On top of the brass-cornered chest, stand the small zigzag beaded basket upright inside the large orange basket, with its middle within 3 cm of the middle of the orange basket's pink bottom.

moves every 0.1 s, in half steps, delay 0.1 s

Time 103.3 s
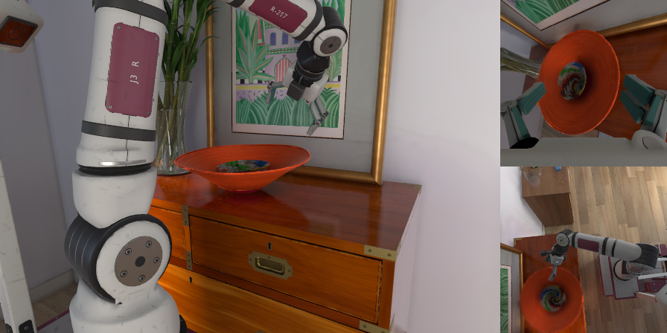C514 R524519462481570569579553468120e465457371

done
